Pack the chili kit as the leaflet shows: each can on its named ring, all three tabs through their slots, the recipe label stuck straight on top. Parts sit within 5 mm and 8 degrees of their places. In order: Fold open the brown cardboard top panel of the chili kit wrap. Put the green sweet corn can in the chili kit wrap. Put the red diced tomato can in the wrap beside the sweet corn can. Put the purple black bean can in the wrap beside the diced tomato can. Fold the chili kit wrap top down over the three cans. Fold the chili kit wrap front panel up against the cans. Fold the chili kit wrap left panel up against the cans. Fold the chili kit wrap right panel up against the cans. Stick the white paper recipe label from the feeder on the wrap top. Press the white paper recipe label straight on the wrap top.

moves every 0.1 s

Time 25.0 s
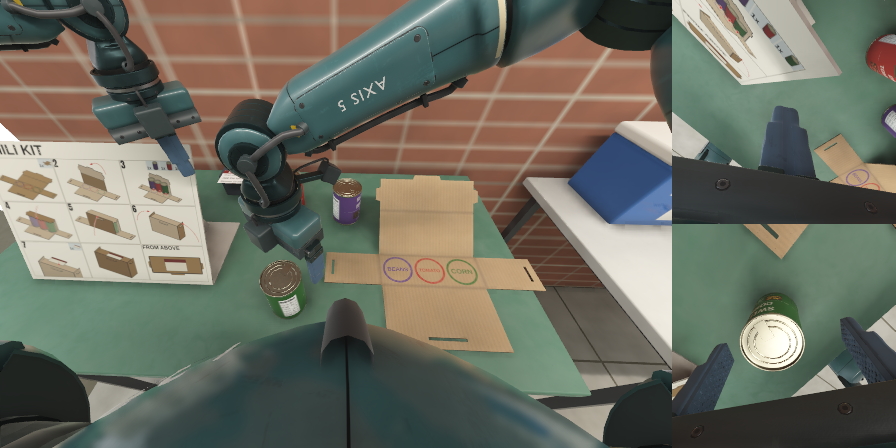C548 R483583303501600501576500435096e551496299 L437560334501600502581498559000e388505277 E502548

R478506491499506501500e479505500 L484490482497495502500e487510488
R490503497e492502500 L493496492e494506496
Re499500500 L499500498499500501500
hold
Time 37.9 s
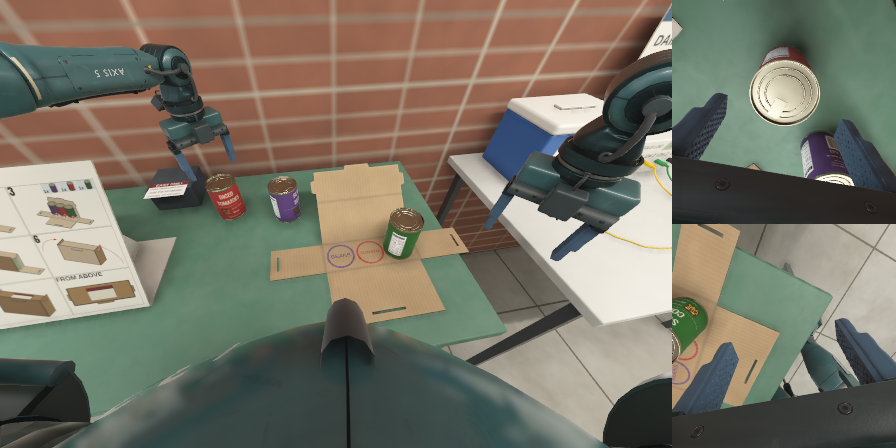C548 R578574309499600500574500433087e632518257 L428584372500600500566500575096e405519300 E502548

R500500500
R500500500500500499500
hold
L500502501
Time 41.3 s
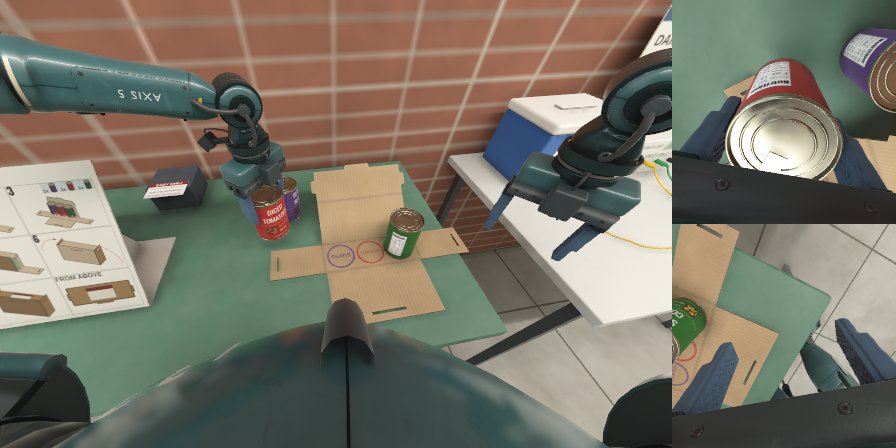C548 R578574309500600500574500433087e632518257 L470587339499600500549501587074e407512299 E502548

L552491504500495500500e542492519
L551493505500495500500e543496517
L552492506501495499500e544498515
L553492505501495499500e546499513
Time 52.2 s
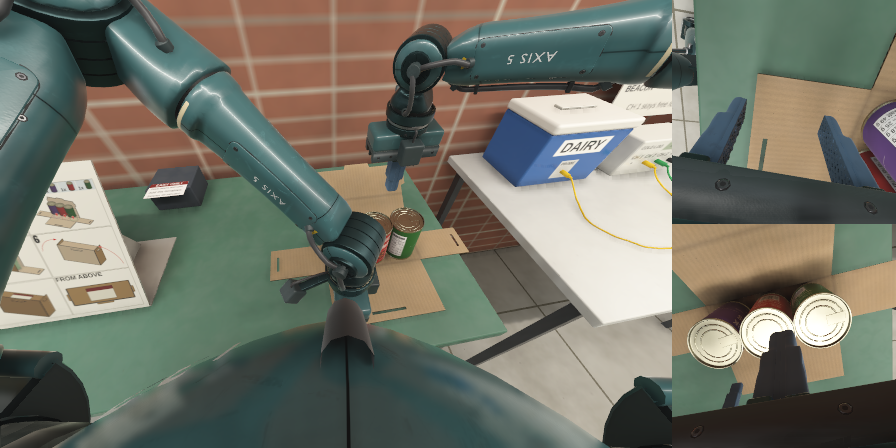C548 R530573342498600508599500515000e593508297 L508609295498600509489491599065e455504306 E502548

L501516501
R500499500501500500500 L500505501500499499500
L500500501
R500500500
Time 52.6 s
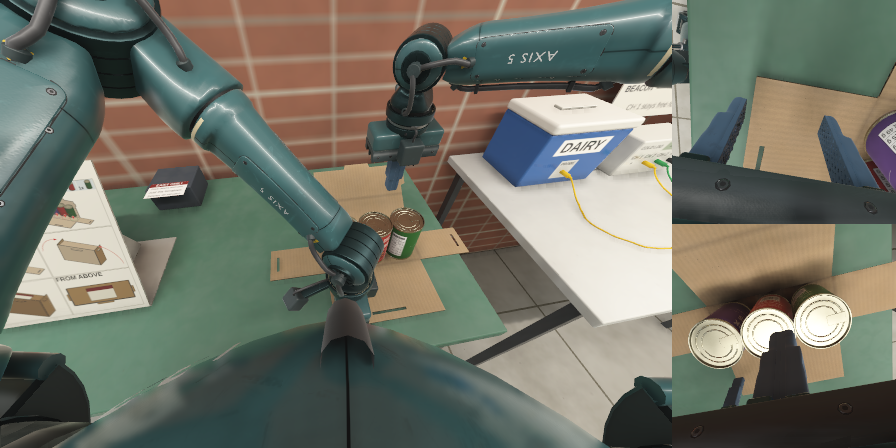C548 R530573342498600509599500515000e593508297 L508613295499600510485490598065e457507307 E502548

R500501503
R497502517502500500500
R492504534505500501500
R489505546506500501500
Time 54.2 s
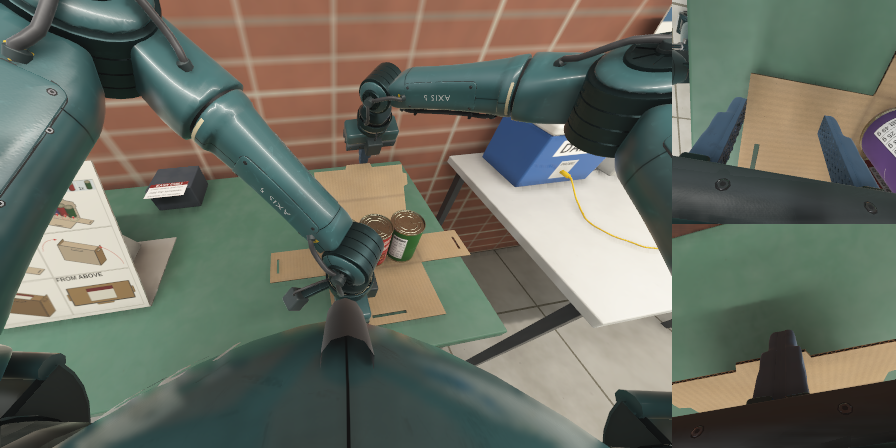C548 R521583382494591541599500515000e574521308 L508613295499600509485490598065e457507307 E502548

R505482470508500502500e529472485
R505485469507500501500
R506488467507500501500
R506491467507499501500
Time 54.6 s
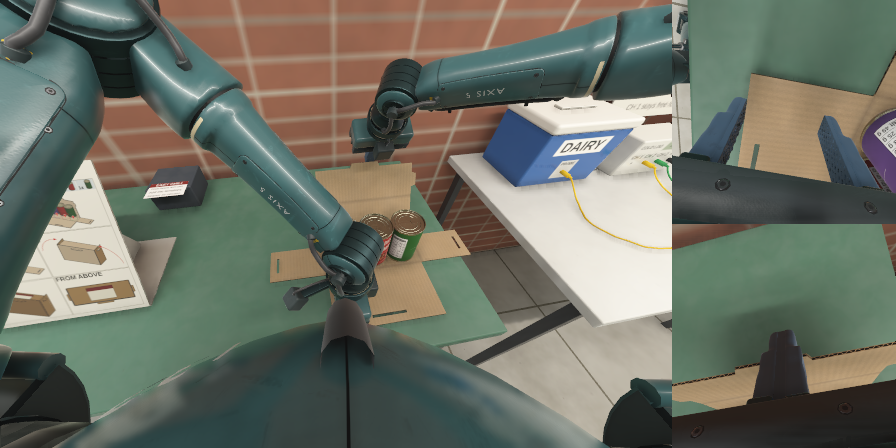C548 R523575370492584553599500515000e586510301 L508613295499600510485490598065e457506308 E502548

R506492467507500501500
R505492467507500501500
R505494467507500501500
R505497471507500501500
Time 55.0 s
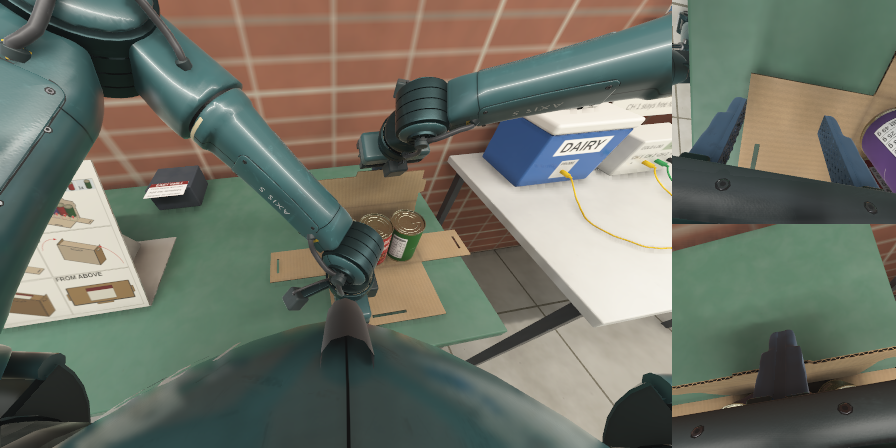C548 R525572356490577563599500515000e594504295 L508613295499600510485490598065e457506307 E502548

R504499476506500501500
R504501478505500501500e508497493
R504503479504500501500e507497494
R504506480
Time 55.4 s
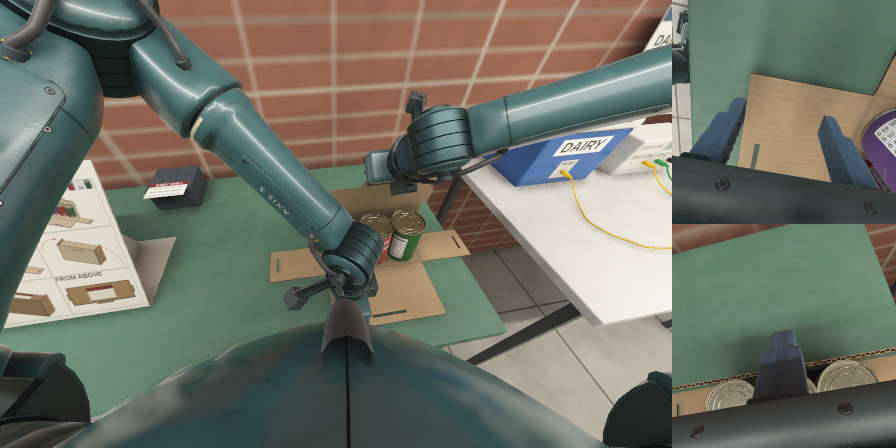C548 R527572347489572568599500516000e598503292 L508613295499600510485490598065e457507307 E502548

R504509480501500500500
R503512480
R503515481498500500500
R503517486492500502500
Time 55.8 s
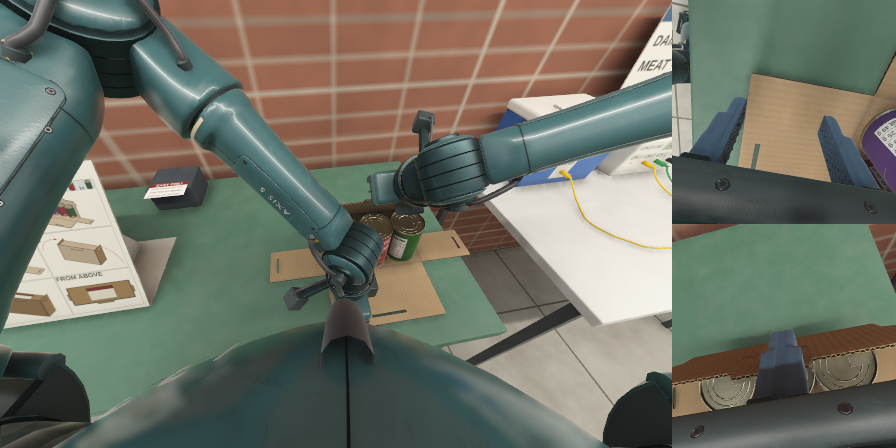C548 R528575340489572569599500516000e600504291 L508613295498600510485490598065e457507308 E502548

R503517491486500504500
R502515495483500506500
R502512496483499507500 L500500500
R502514496481498507500
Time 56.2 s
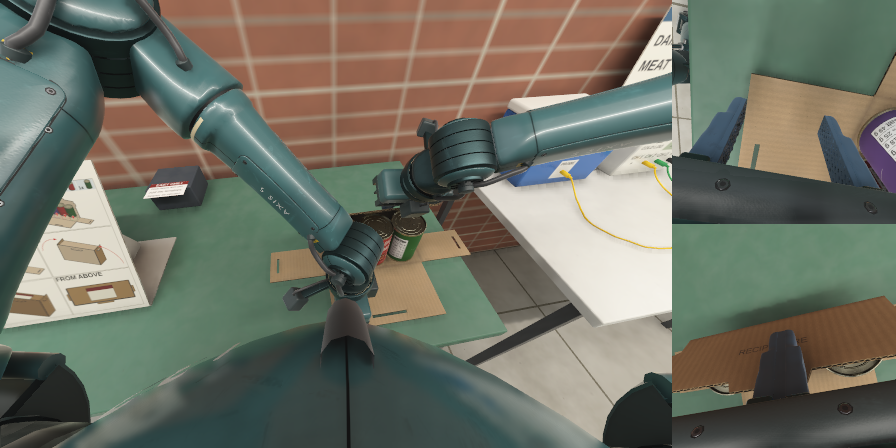C548 R529581337480585549598514515000e605507289 L508613295498600509485490598065e457506307 E502548

R501511496481497507500
R501511495481497507500
R501512495482496506500
R501513496482496506500
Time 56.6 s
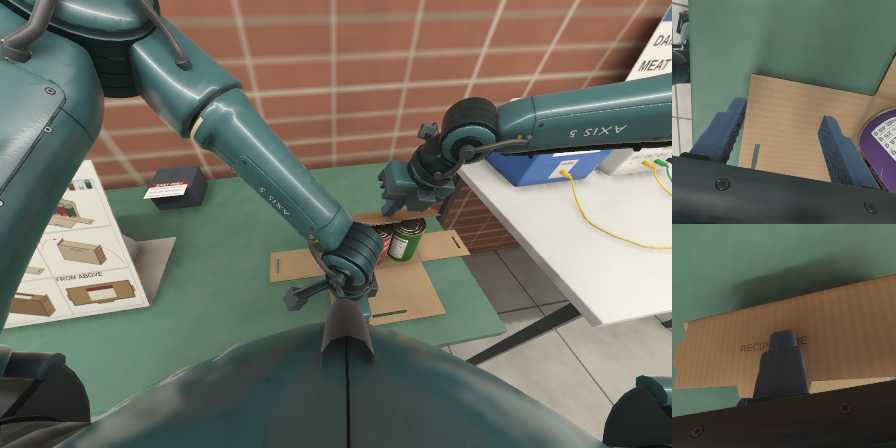C548 R529584335469592525595528515000e609512289 L508613295498600510485490598065e457506308 E502548

R500513497482496507500
R500514498482495507500
R500515498484494507500
R500515499487495504500
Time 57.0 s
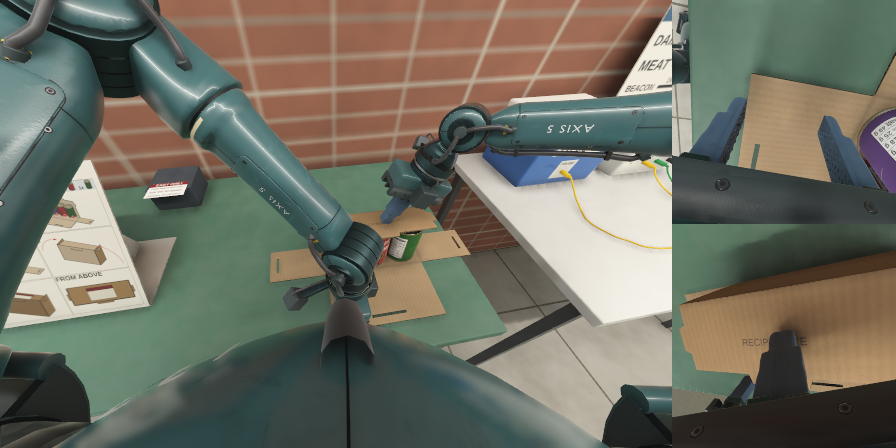C548 R529589334459591500590541514000e610521291 L508613295498600510485490598065e457506307 E502548

R500513499491496502500
R500509500495498500500
hold
hold
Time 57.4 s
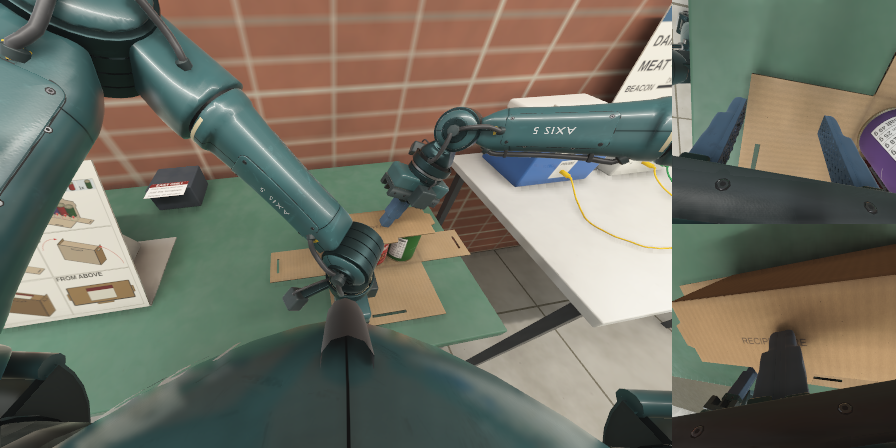C548 R529591334458591494590542514000e609524293 L508613295498600510485490598065e457506308 E502548

R500504500 L503510496500499500500
L505519493
L505520495e516511502
L502514500
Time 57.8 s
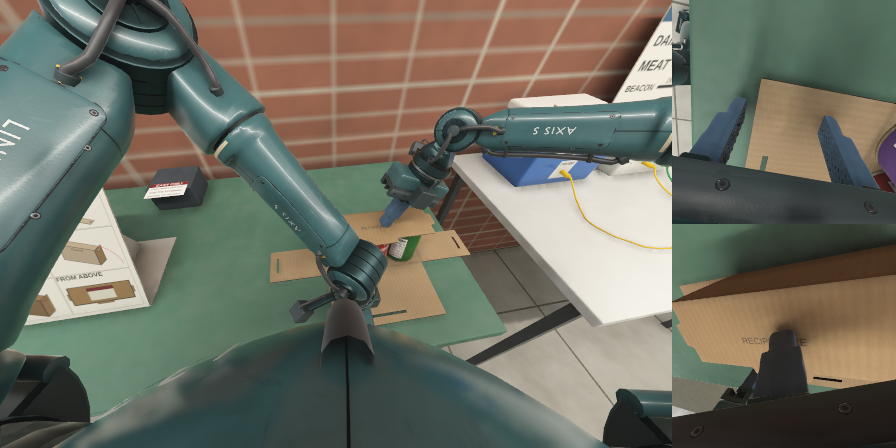C548 R529591334458591494590542514000e609524293 L510620293498600510484490598065e462511308 E502548

L500508504
L499502507
L499501509
L499501509
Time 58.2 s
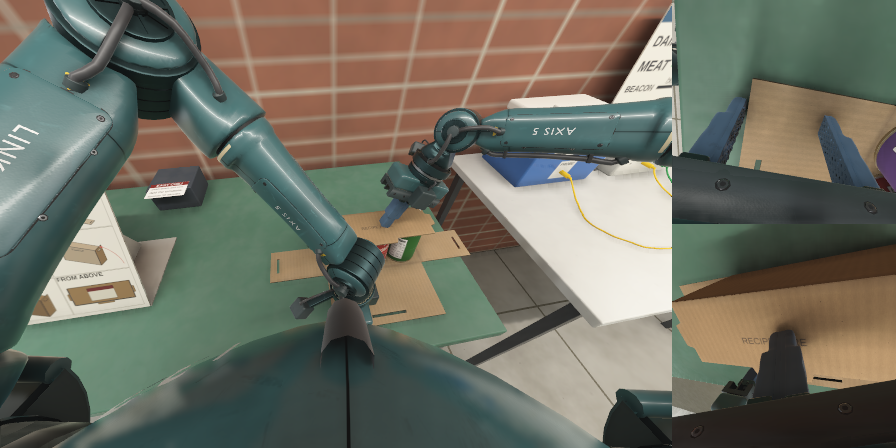C548 R529591334458591494590542514000e609524293 L509621296499600509485491598065e461512309 E502548

L499500506
L499498505
L499493505502499501500
L500489504503499501500
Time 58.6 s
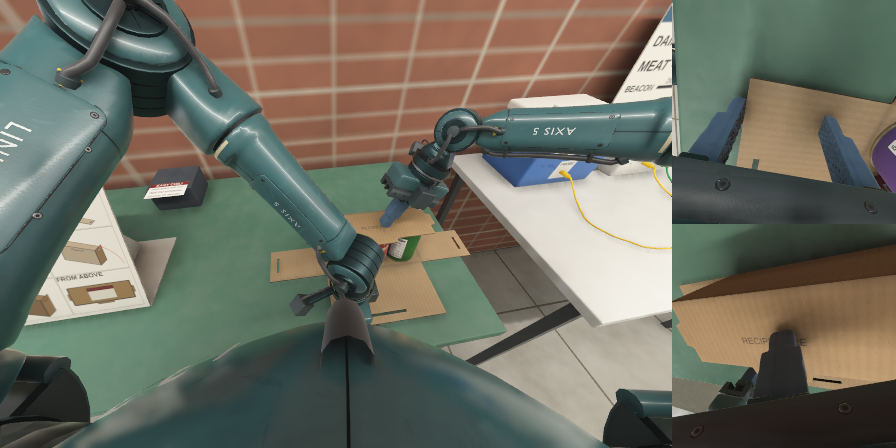C548 R529591334458591494590542513000e609524293 L509620296498600509484491598066e460511309 E502548

L500487505
L500487505503500500500
L500487506503500500500
L500489506503500500500
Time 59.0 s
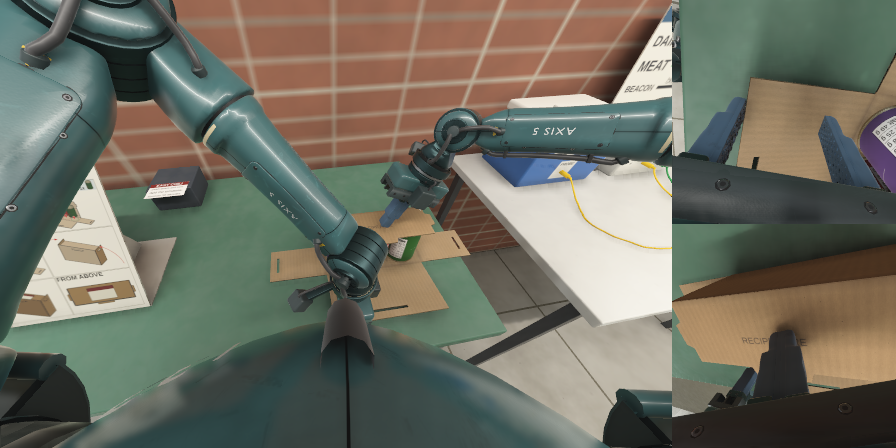C548 R529591334458591494590542513000e609524293 L509614297498599512484488598066e459507308 E502548

L500493505
hold
hold
hold
L500485508505499500500
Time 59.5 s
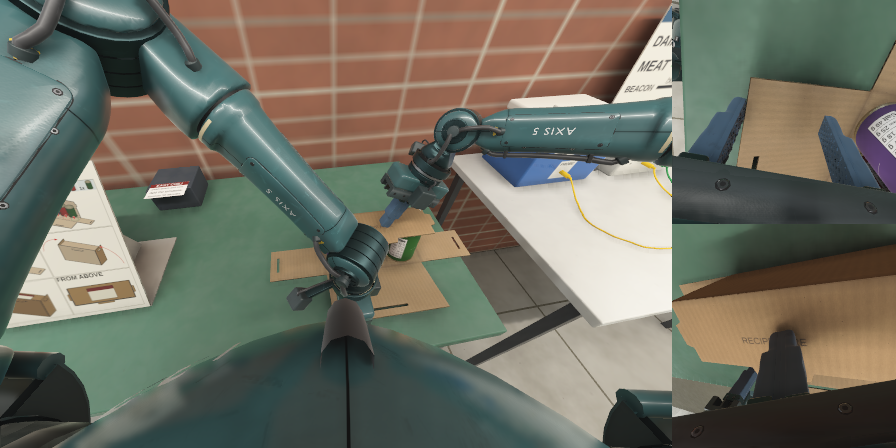C548 R529591334458591494590542513000e609524293 L509613297498599512485487598066e459506307 E502548

L499472513509500501500
L499467518512500500500
L498468521513501497500e491471483
L498471524515502493500
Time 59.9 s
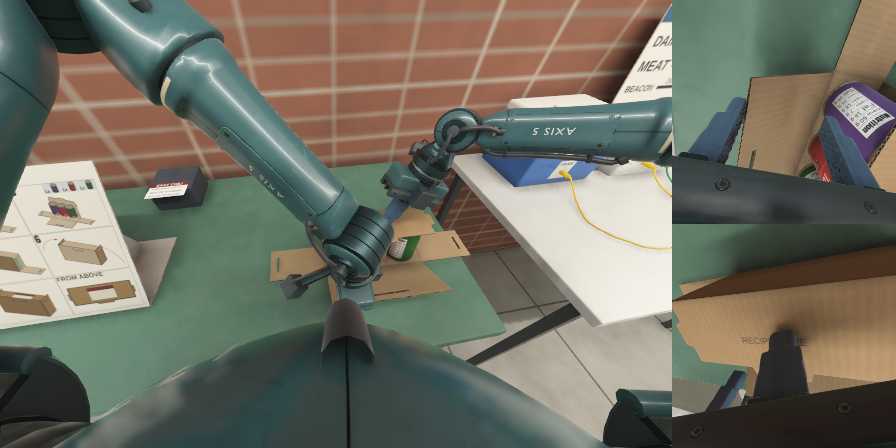C548 R529591334458591494590542514000e609524293 L508601302499597526485474595066e456496302 E502548

L497475526515504489500
L496480528513505487500
L495483530511506486500
L495490532508506485500
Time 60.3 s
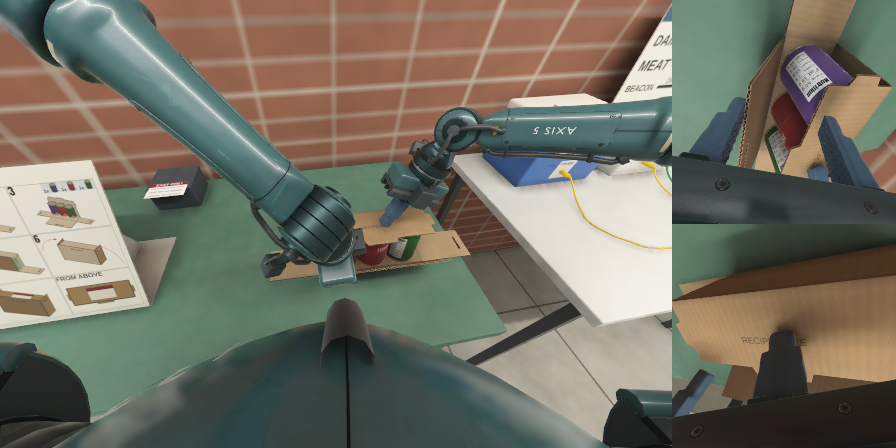C548 R529591334458591494590542514000e609524293 L507592313518589542486460590065e444490299 E502548

L494495533505506485500
L494498528503505490500
L496500522502503494500e472518505
L498500516e481517505
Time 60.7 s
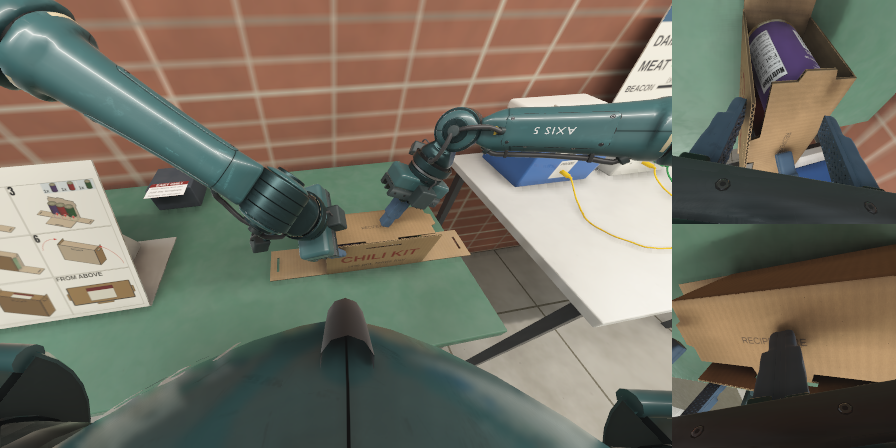C548 R529591334458591494590542514000e609524293 L505590324535583544486458590065e427497300 E502548

L498501513e488513504
L499502509e495507503
hold
hold
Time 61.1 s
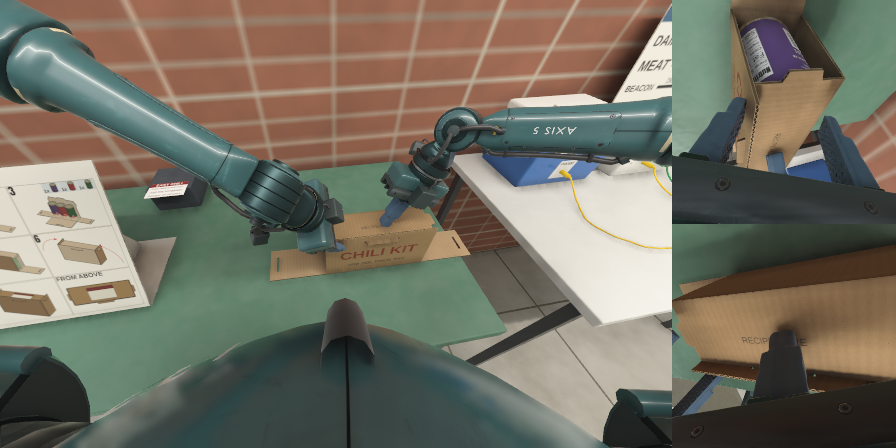C548 R529591334458591494590542514000e609524293 L504590326536583544486459590065e424500301 E502548

hold
R501487500499501499500e499489498 L494487493
R506471501499504499540 L486477484500499501540
R521466505498514496540 L470483485494499506500e471489480
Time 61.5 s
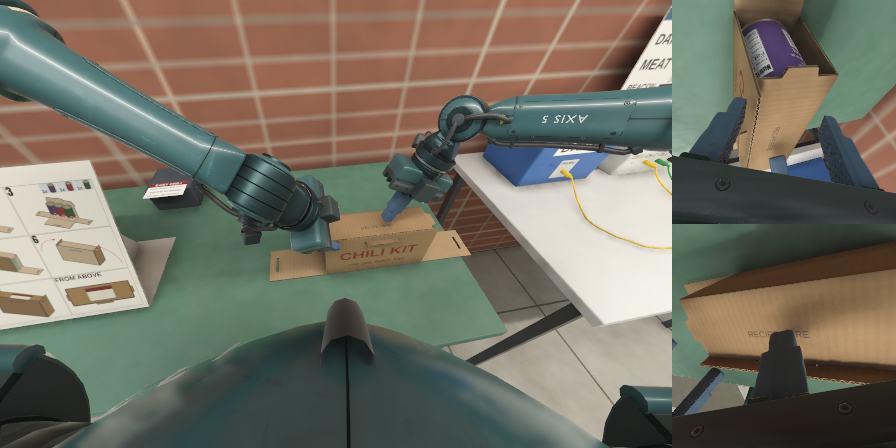C548 R530585334459591494590542511001e609520291 L501585323535583544485458590069e421496297 E502548

R538475507496524494540 L456501495486497510500e462510487
R548486510495529492540 L452522502482497512500e464527498
R551494510494531492540 L455537502481497513500e476537508
R553499510494532492540 L456543502480496515500e484539512
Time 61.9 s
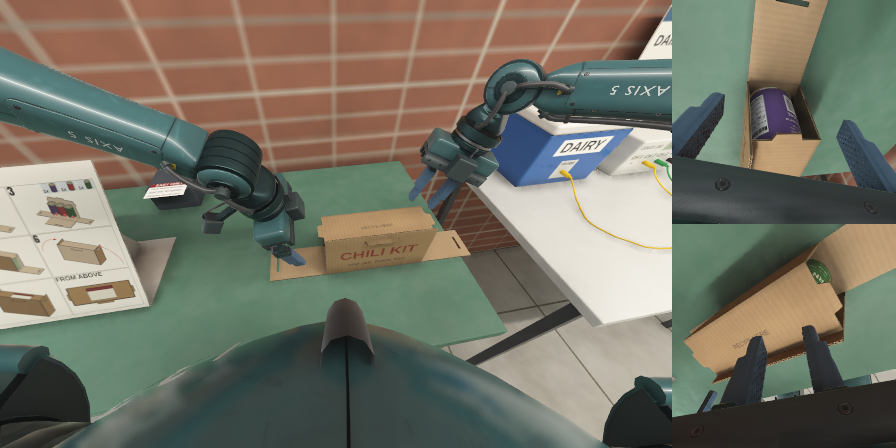C548 R549578338467594502590532472037e616515282 L483592323519595525487478597105e407505295 E502548

R551503509495532492540 L458541502481496514500e490539511
R546511507495531491540 L465534501485497511500e495530508
R540519506494531491540e506508496 L473525501489498509500
R535530505494531491540e504514502 L485514501493499505500
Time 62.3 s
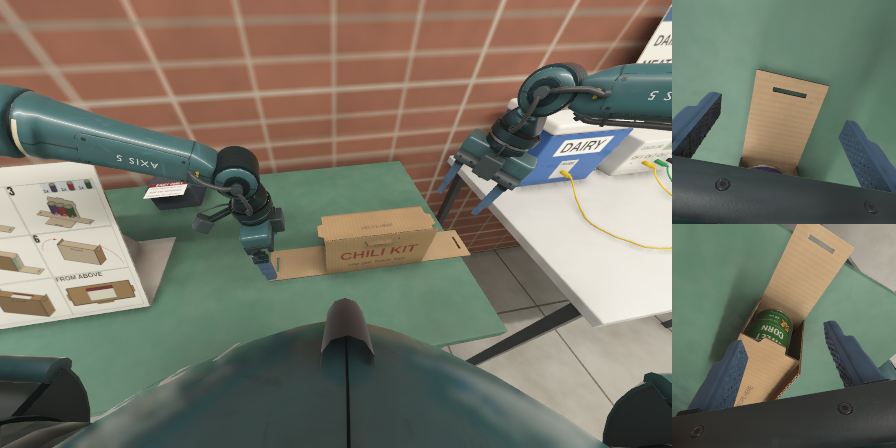C548 R568582341481598506570518431073e621515277 L467607323501600502484498599105e404517299 E502548

R529538504495531492532e503517504
R525543502496531491500e500519508 L499501500
R522544502495531491500e498521510
R518538502496526493500e496518511
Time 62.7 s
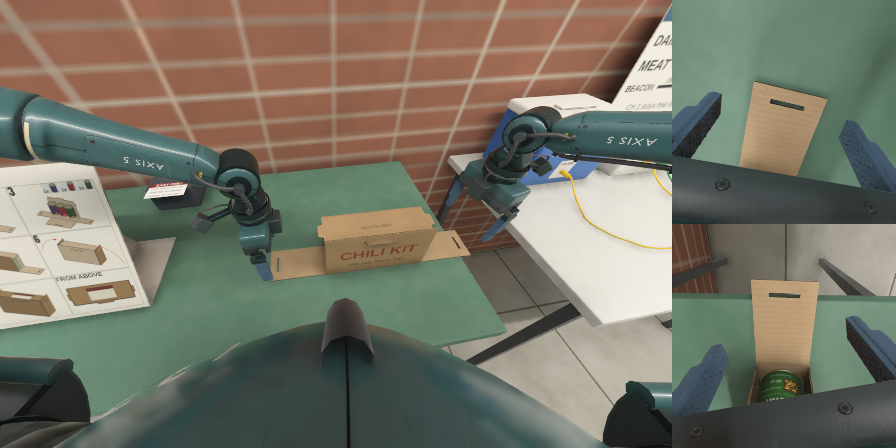C548 R580600342495600502533504406105e620523281 L466608323500600500484500599105e404518299 E502548

R514529501497520495500
R508516500499511497500
hold
hold
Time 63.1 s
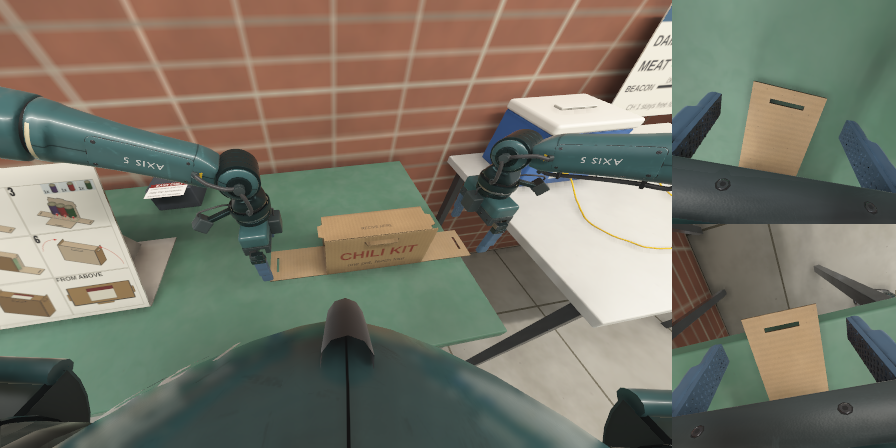C548 R584608342500600500514500401105e619527283 L466608323500600500484500599105e404518299 E502548

hold
hold
hold
R500513501500500500495 L500512502500500501495e500515504
R500525502 L500524504500501501500e499523506
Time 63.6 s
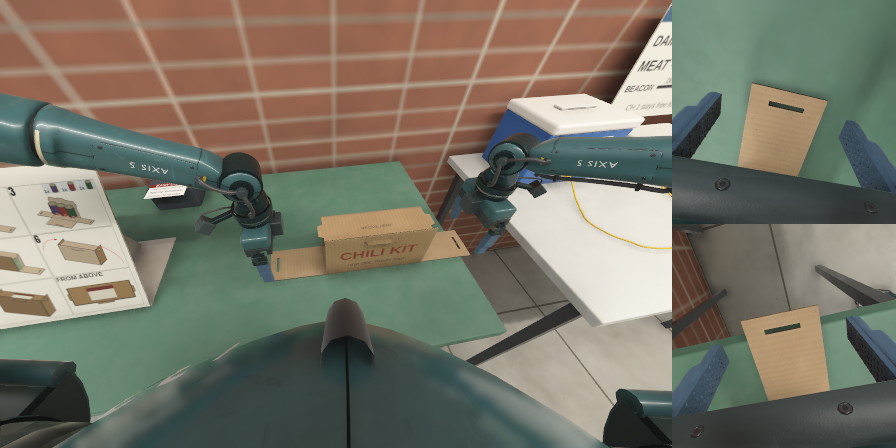C548 R584612343500600500514500401101e619527284 L466611324499600500484500599105e404520300 E502548

R501528503 L500527504
R501523502500500501500 L500523503
R500517500 L499517501501500500500
R499513500 L499512500
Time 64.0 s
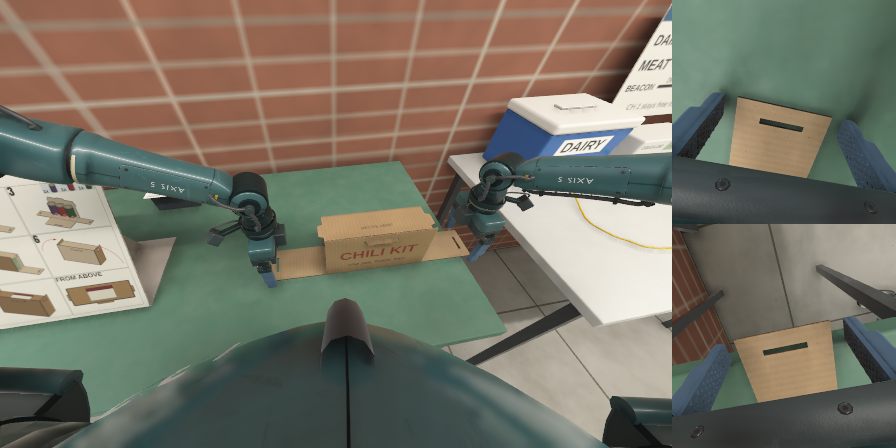C548 R584621343500600500514500401100e618532286 L466620325499600500485500599100e405527302 E502548

R500507501 L500507500
hold
R500500500
R500500500500500500473 L500501500500500500473
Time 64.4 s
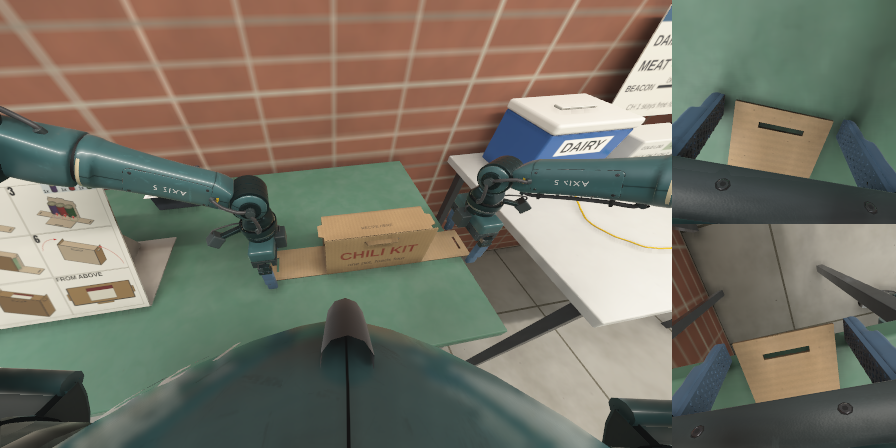C548 R584622343500600500514500401100e617533286 L466621325499600500485500599100e405528303 E502548

hold
hold
R500500500
hold
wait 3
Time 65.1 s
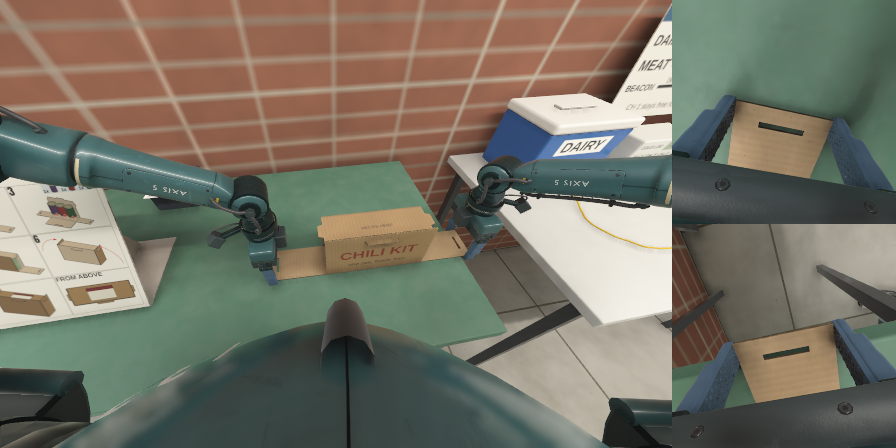C548 R584622343500600500514500401082e617533286 L466621325499600500485500599082e405528303 E502548

R499491500 L501492501
R498482499 L502483501
R496474499 L505474501
R492471499501500501500 L509470501
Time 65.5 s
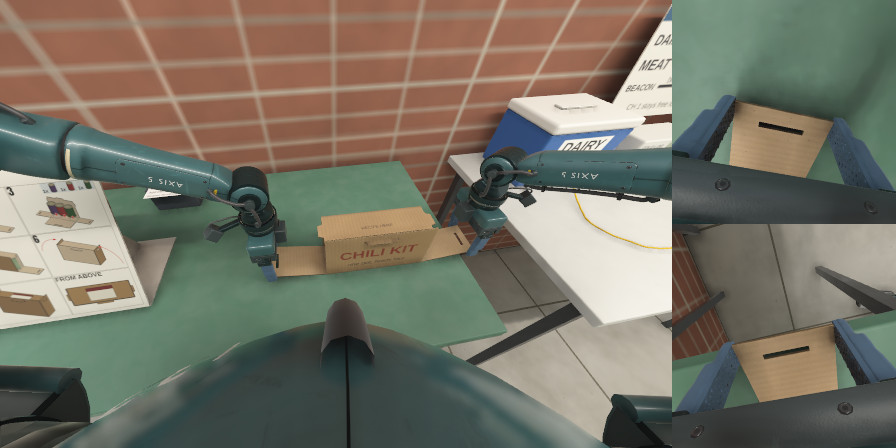C548 R583616343501600499514499401083e618530285 L467615325498600500485499599083e405525302 E502548

R488468498501500501500e500484497 L513467502
R484468498 L517467503
R479469498 L522468504
R476471497 L525471505e517485505
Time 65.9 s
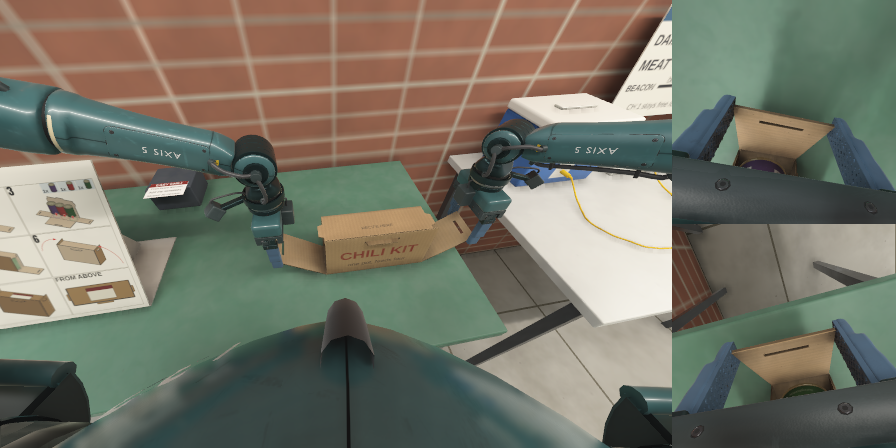C548 R577603342501600499512499401081e617523285 L473602326498600500486500599082e408519302 E502548

R473474496501498501500 L529475505
R471478496 L530478506
R472483496 L528483505
R479488497500499502509 L522488504501500498510
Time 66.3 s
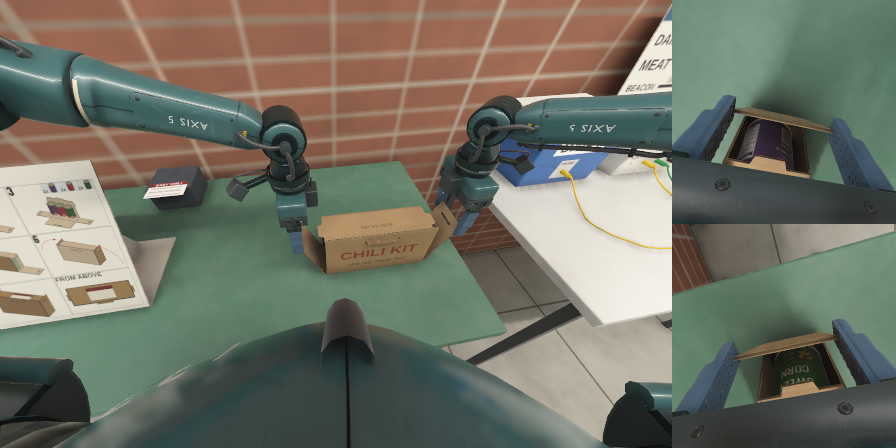C548 R565594340502600500513500401083e613519287 L485594327498600499485500599082e418514305 E502548

R487492498 L513492502
hold
hold
R504502500 L497501500
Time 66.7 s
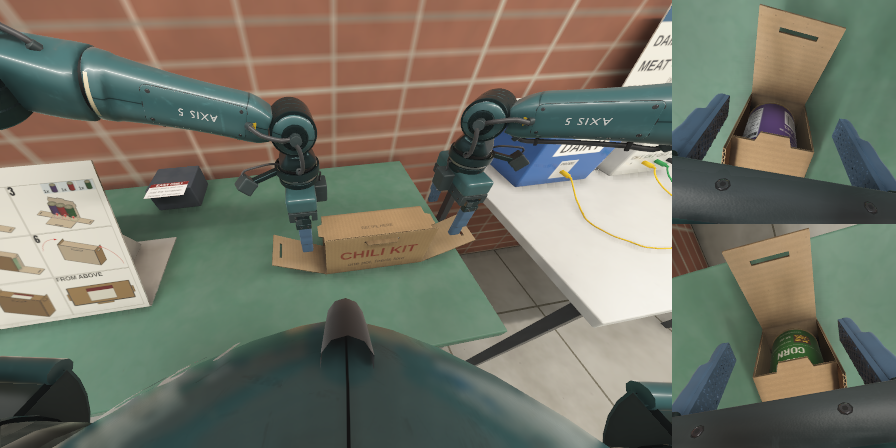C548 R562592340500600501513501401092e612518288 L488592328500600500485500599092e420514306 E502548

R516501502 L484501497
R531501504500499500460 L469501495500500500460
R541502505499500500460e515503485 L459503494500500500460
R543506506499500500463 L457508493500500500460
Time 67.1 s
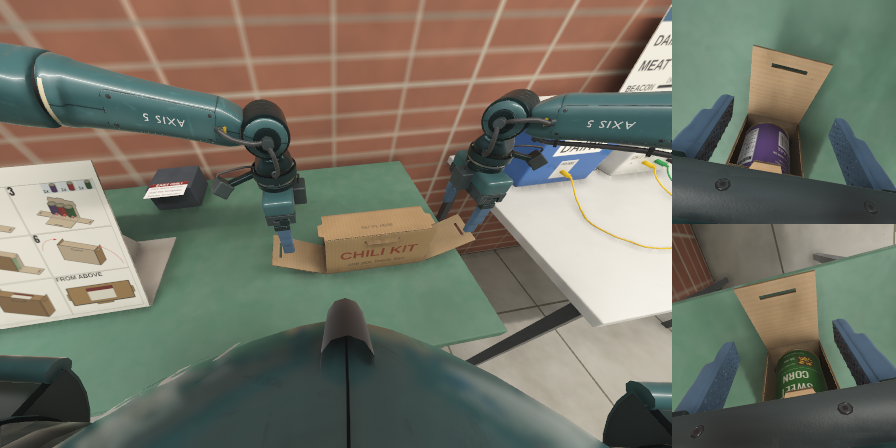C548 R573592341500600500514500401078e617520284 L477592327500600501485499599081e409514302 E502548

R541516506 L459518493e469507482
R534527504 L466527494
R519536503 L481535497
R502537501 L497536499
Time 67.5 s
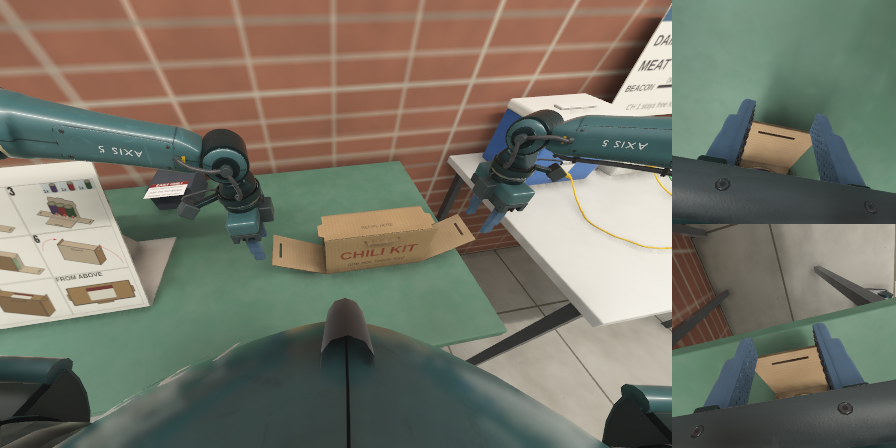C548 R587603344500600500514500401050e621525281 L463603324500600501485499599050e399519296 E502548

R487514499 L512514502
R480488497 L521489504
R475474496 L525475504
R472476495500500500500e492485505 L528475505
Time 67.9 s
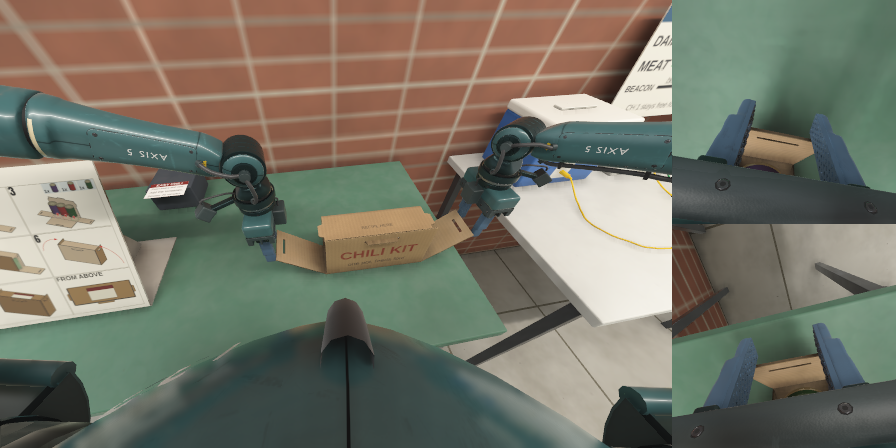C548 R580602343500600500513500401050e619525284 L470602326499600500485500599050e405519301 E502548

R470479496 L531478506
R469482496 L531481505
R467485495 L533485505e529491511
R467488495 L533489505
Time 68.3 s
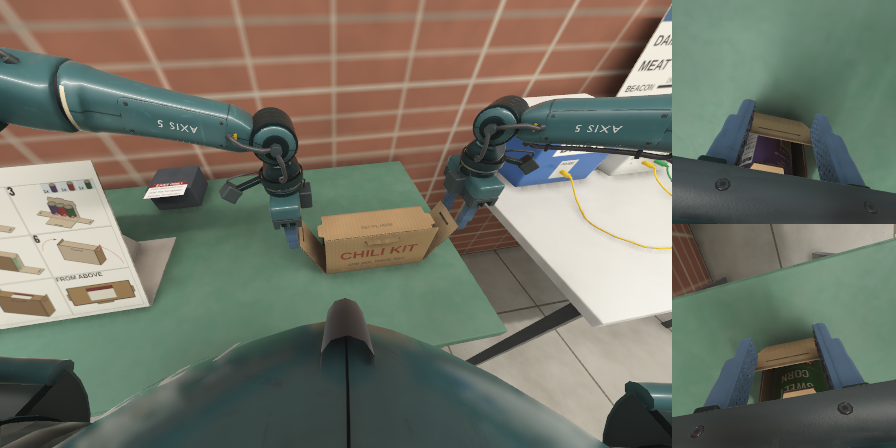C548 R567594341500600500514500401050e614519287 L483594328500600500485500599050e416515305 E502548

R474493497 L527493504
R481496498 L519496503
R486498498 L514498503
R489499498 L511499502
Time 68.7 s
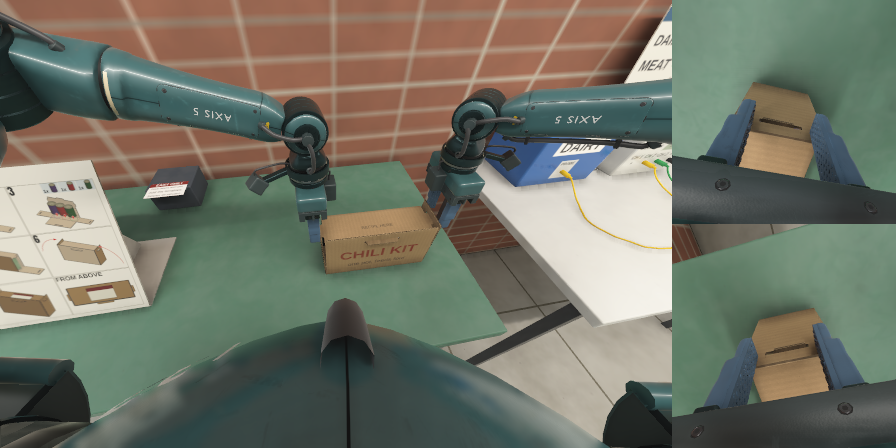C548 R558592339500600500514500401050e610518290 L493592329500600500485500599050e424514308 E502548

R493500499 L506500501
L503500500
hold
hold
R506493501 L494494499
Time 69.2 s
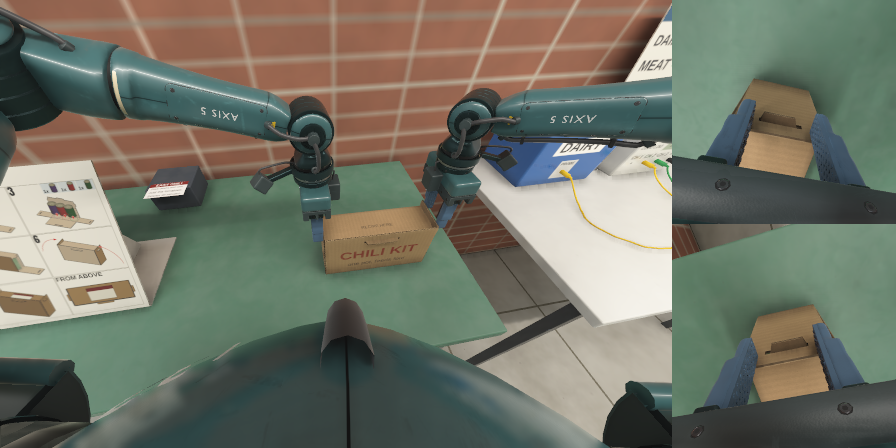C548 R557592339501600500513500401050e609518291 L494592329499600500485500599050e425514308 E502548

R515485502500501501500 L484487497500501499500
R520478504499506503500 L474476494500506500500
R518479505497512507500e511497488 L469471492500512500500
R519488507494520510500e511503490 L461477490500519500500
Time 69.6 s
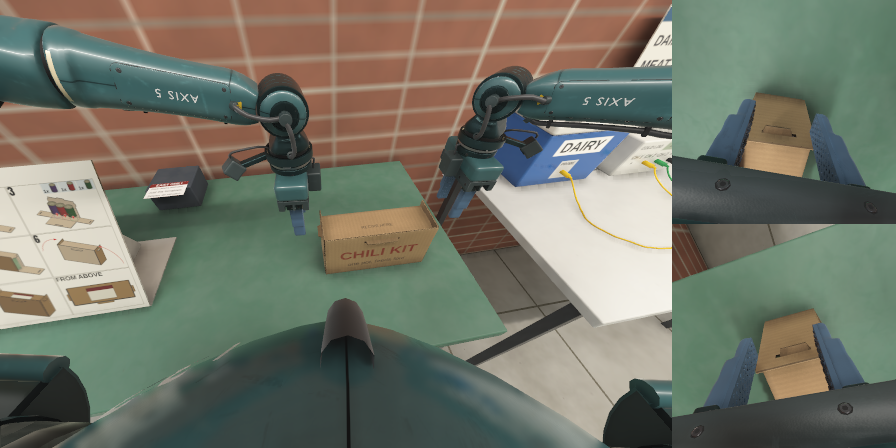C548 R563584341495600498505498400050e614516286 L484583327500600501494499600050e415511303 E502548

R520500508492526513500e512510491 L453487487499525500500
R521506509492528514500e513514491 L450492486499527500500
R521506509492528514475e512514491 L450493486500527500500
R521505510492528514500e511514491 L449493486500528501500
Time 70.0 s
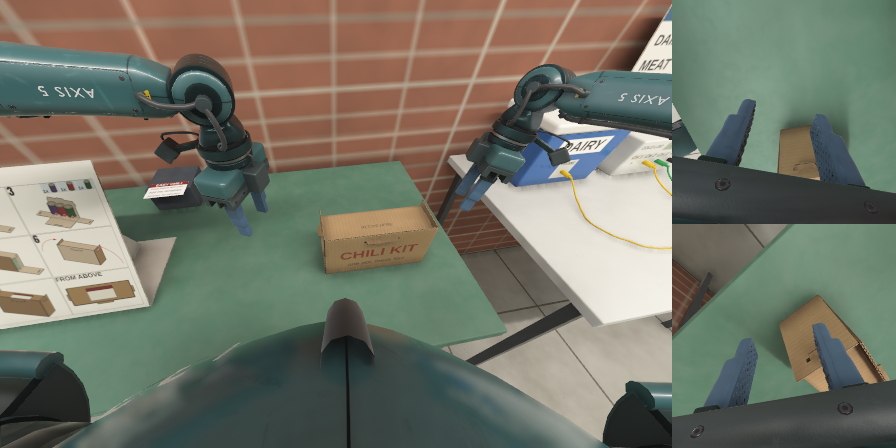C548 R572584344473596492468484407048e619521282 L463578321500600501532499595050e395513290 E502548

R521505511492529515500e510513492 L449493486499528501500
R522505512492529515500 L449493486499528501500
R522505511492528514500 L451494486499527501500
R521505512492527514500 L459494489500523500500
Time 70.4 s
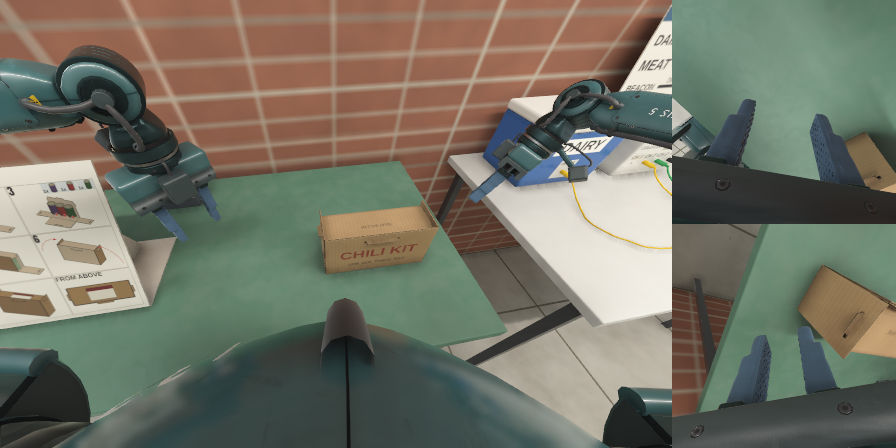C548 R582586349450586497439462431025e623527279 L442575315500600500567500574050e379520273 E502548

R521504513492528514500 L469495492500517500500
R522504513492528514500 L483498495499509501500
R523505513492528514500 L494500498499503501500
R523505514492528514500
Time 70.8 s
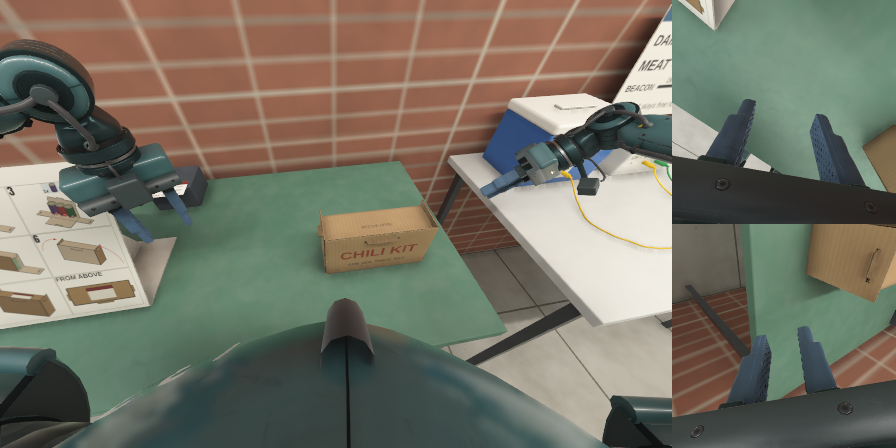C548 R591588354435576510428443461025e626533276 L433574313500600500579500562050e375524265 E502548

R523504514492528514500
R523503514492528514500
R524504514492528514500
R525505514492529514500
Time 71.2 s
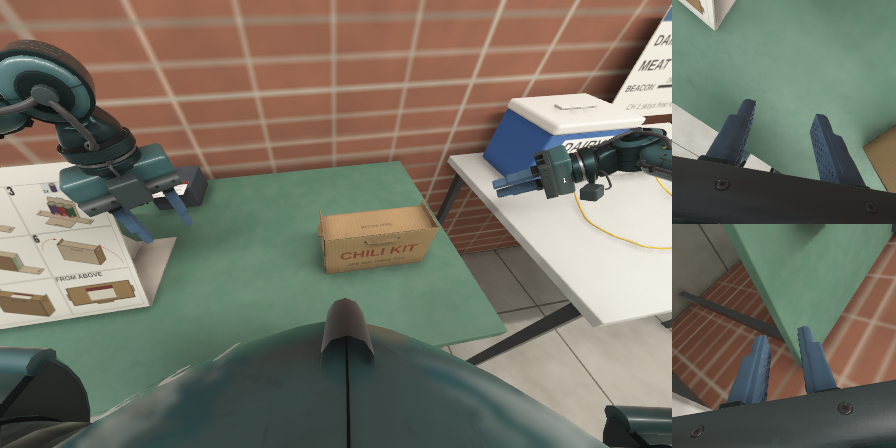C548 R603589361428561533436423504025e628538272 L433574313500600500578500562050e375524265 E502548

R524504514492527513500e504504493
R522503512493523511500
R516503509496517508500
R509502505498510505500
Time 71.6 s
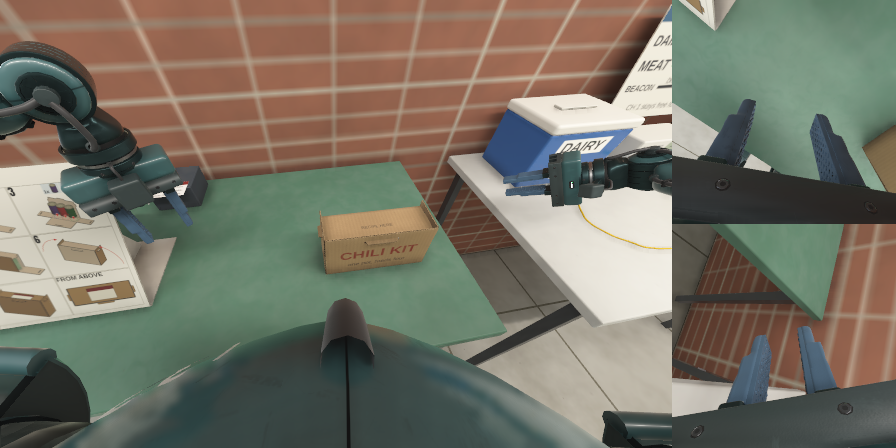C548 R612591366432554551456416530025e629540270 L433574313500600500578500562050e375524265 E502548

hold
R500500500
hold
hold
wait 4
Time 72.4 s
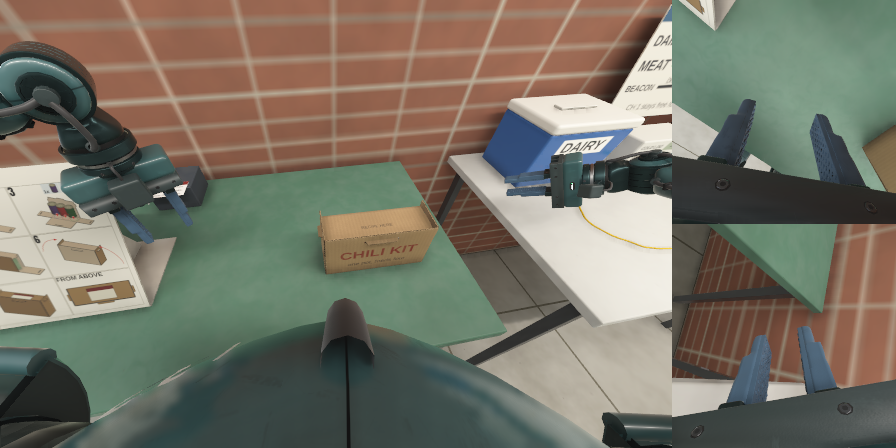C548 R613591366433553552458415532025e629540269 L433574313500600500578500562050e375524265 E502548

B500501502
B500504508
R499500501 B500509516
B499514524
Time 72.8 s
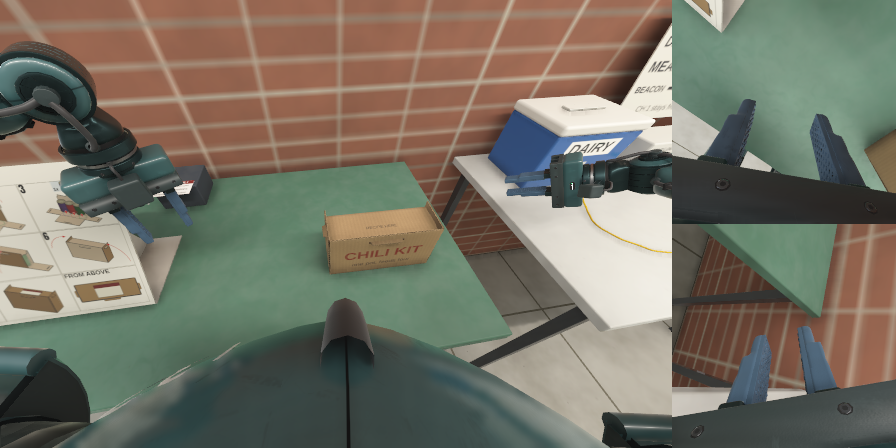C548 R613592367433553552458415532025e629540270 L433574313500600500578500562050e375524265 E502548

B499518532
B499522540
B499526547
B498529552
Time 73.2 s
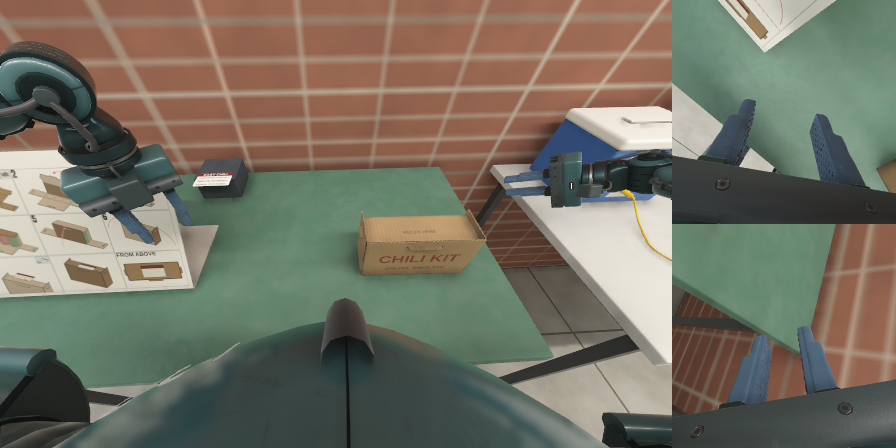C548 R612592367433553552458415532025e629540270 L433574313500600500578500562050e375524265 E502548

B497532557
B497534562
B497536564
B497537567
